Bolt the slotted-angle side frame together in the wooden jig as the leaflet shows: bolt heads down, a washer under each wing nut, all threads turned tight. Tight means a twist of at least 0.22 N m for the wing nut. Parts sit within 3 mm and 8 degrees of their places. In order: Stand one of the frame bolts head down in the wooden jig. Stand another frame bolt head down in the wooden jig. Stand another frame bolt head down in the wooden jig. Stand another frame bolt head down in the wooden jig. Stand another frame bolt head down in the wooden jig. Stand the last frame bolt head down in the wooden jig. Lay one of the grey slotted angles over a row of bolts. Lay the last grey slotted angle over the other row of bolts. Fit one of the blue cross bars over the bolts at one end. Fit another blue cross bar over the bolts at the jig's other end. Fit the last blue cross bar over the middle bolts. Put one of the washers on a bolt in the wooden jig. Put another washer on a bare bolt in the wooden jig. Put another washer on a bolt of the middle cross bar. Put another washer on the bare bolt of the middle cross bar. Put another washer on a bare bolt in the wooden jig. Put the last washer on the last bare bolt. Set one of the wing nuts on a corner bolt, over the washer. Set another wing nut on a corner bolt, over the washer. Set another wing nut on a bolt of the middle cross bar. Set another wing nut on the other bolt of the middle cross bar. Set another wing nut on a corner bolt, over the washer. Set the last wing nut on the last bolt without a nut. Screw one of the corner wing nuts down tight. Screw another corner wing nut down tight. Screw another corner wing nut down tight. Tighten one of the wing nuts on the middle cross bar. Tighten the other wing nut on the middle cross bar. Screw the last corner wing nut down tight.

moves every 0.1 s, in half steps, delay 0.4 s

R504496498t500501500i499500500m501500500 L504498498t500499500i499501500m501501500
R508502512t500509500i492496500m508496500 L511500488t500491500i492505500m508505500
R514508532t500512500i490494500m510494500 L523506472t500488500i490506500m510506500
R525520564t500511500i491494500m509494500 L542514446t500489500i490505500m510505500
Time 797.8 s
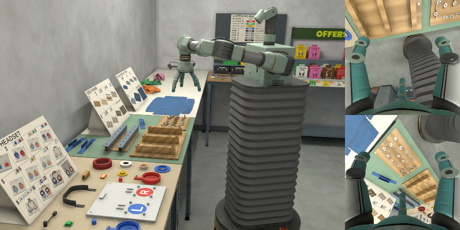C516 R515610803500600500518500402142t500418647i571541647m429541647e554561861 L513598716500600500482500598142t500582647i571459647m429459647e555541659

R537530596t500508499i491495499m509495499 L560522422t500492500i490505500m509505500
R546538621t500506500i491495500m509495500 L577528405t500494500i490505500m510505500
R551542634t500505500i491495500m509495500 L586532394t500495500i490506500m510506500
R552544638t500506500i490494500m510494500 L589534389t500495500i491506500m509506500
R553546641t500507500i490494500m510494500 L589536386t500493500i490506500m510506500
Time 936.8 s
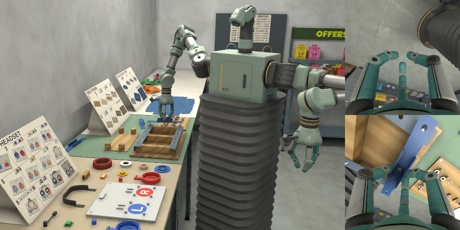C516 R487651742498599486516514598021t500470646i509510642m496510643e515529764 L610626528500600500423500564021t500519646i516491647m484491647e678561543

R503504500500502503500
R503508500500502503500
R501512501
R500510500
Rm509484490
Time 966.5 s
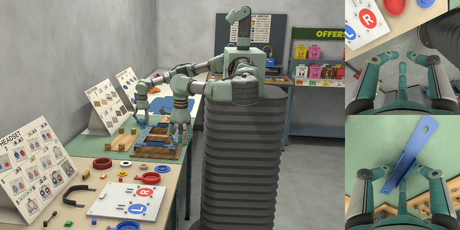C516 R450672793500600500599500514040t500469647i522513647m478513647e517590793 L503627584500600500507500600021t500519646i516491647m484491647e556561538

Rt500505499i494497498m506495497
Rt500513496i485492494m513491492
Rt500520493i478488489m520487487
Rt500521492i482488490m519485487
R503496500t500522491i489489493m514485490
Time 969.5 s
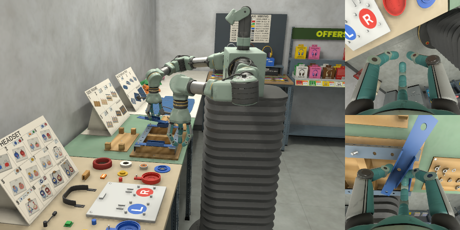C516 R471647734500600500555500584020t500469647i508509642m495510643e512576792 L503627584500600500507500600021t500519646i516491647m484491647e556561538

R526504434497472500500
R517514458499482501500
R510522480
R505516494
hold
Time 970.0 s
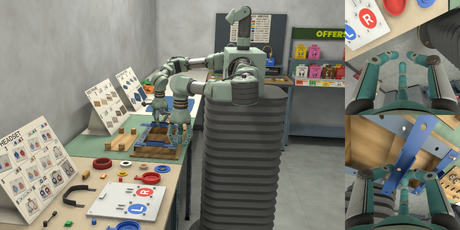C516 R480647709500600501522499598020t500469647i508509642m495510643e502577776 L503627584500600500507500600021t500519646i516491647m484491647e556561538

hold
hold
R503500500
R503502500499502499500
R504506498499504499500
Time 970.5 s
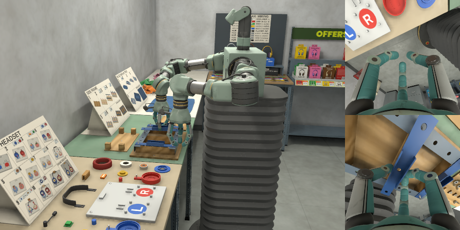C516 R481651705500600500516500599020t500469647i508509642m495510643e500579772 L503627584500600500507500600021t500519646i516491647m484491647e556561538

R503504500m509483490
R503504500500504500500
R503504500
R503510500500502500500
R503514500
hold
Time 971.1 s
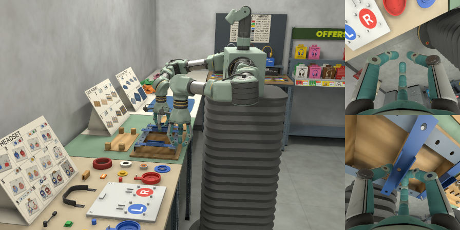C516 R481652705501600500518500598020t500469647i508509642m495509643e500580771 L503627584500600500507500600021t500519646i516491647m484491647e556561538

hold
hold
hold
R503504503
R503512503
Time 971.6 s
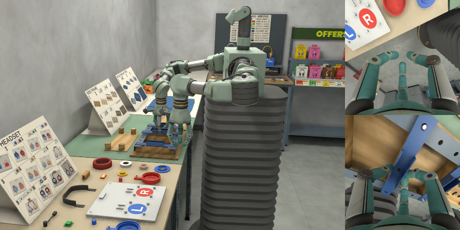C516 R481655704501600500519500598020t500469647i508509642m495509643e500582771 L503627584500600500507500600021t500519646i516491647m484491647e556561538

R503516503i492489493m508482490
R501516501t500516494i493492495m509490493
R501510501t500506498i498497498m502495498
Rt500499500i501500500m499500500
Rt500498500i502501500m498501500
Rt500497500i503502500m497501500
Rt500496500i504502500m496502500
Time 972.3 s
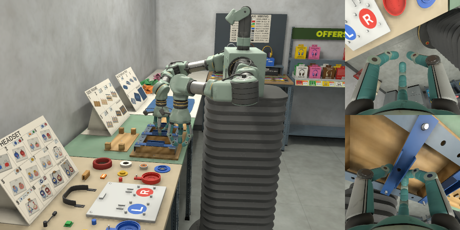C516 R481658704501600500519500598020t500469647i508509642m495509643e500584771 L503627584500600500507500600021t500519646i516491647m484491647e556561538

Rt500489499i520508503m476510502
R503498500t500491500i521508504m472510503
Rt500497500m479507503
Rt500503500i509503502m490502501
R503494503t500504500
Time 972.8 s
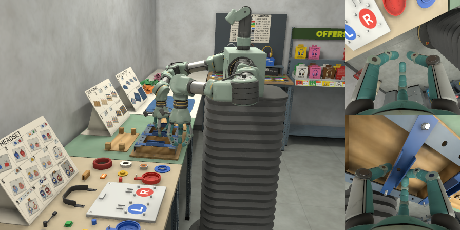C516 R481659704501600500519500598027t500465647i511511642m492512643e501584771 L503627584500600500507500600021t500519646i516491647m484491647e556561538

R503474506i503501501
R505452510500502500500t500504500i497498500m503497500
R508440529500506500500t500512500i490494500m510494500
R515442557500512500500t500512500m510494500
R522462591500516500500t500512500i490494500m510494500
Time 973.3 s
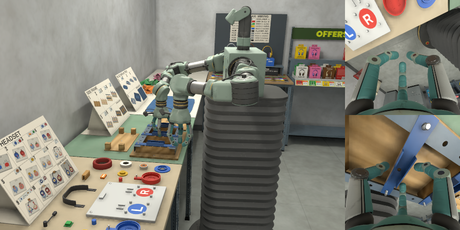C516 R481659704501600500519500598062t500460647i532519646m467520647e501584770 L503627584500600500507500600021t500519646i516491647m484491647e556561538

R529480616500520500500t500513500i490494500m510494500
R534494637500524500500t500503499i498498499m503499499
R537498648500528500500t500508497i490494496m510494496
R540506654500528500500t500503500i496498500m504498500
R540516654501528499500t500507498i492496497m507496497
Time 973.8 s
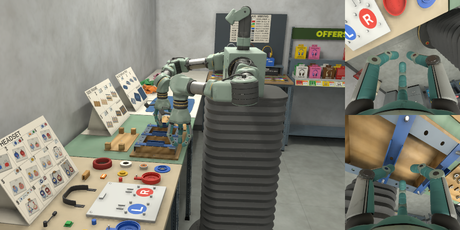C516 R483648713501600500525500597039t500473647i523514647m476514647e503577780 L503627584500600500507500600021t500519646i516491647m484491647e556561538

R540530651501528499500t500511495i488493493m512493493
R539542647500528500500t500500501i500500501m500500501
R535550639501526501500t500503499i496497499m504498499
R532552627501524501500t500494504i507504505m494504505
R527542601501518501500
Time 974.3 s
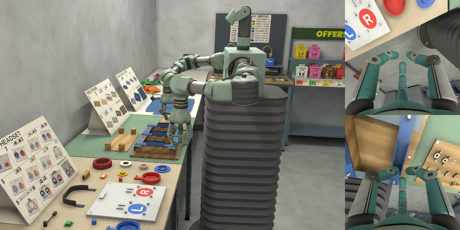C516 R491649745500600499544500590017t500483646i514508645m486508645e525575805 L503627584500600500507500600021t500519646i516491647m484491647e556561538

R520530573500512500500
R510516539500506500500
hold
hold
hold
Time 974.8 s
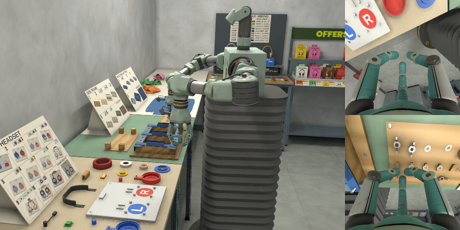C516 R498660775500600500561500579013t500485646i512507645m488507645e548576819 L503626584500600500507500600021t500519646i516491647m484491647e556561538

R501510499
R503524497
R503534497
R500532497
R501520499
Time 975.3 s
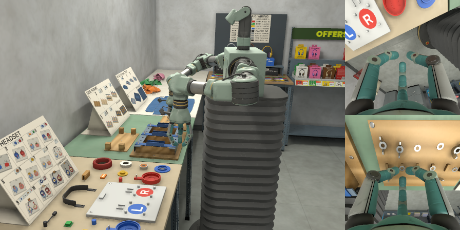C516 R499662780500600500563500578017t500483647i514508646m486508646e551576820 L503627584500600500507500600021t500519646i516491647m484491647e556561538

hold
hold
R503498500t500505500i497498500m503498500
Ri496498500
Rt500505500m504497500
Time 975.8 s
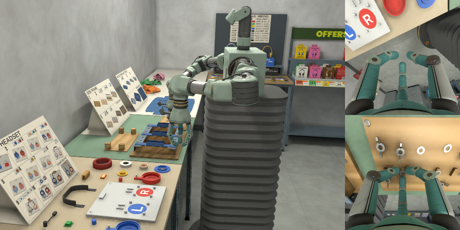C516 R499668780501600500563500578017t500483647i514508646m486508646e549579819 L503627584500600500507500600021t500519646i516491647m484491647e556561538

Rt500505500i496498500m504497500
Rt500505500i496498500m504498500
Rt500505500i496498500m504498500
Rt500505500i496497500m504498500
Ri496497500m504497500
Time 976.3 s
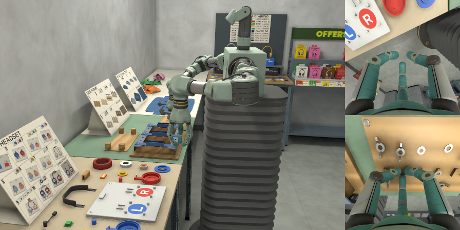C516 R499668779500600500563500578010t500488647i511507646m489507646e549579819 L503626584500600500507500600021t500519646i516491647m484491647e556561538

Rt500503499i498498499m502498499
R501500501t500506497i494496496m506496496
Rt500506496
hold
hold
